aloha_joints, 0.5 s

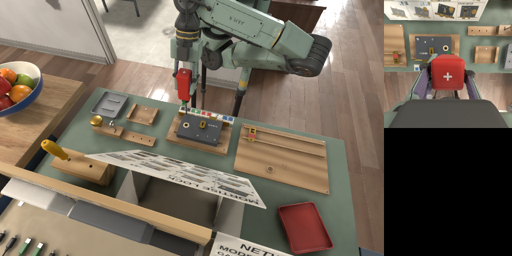R joints -64 111 37 134 54 105 95, 487 -55 214, 30 0 -95, 1 -100 0, 41. Torso joints 605. Base. Camera 931 109 687, -51 -17 -84, -28 96 -2
[-1.110, 1.942, 0.653, 2.339, 0.947, 1.839, 1.663, 0.34, 0.605, 0.000, 0.000, 0.000]

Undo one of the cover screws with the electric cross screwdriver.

[-1.108, 1.937, 0.668, 2.348, 0.954, 1.832, 1.662, 0.25, 0.604, 0.000, 0.000, 0.000]
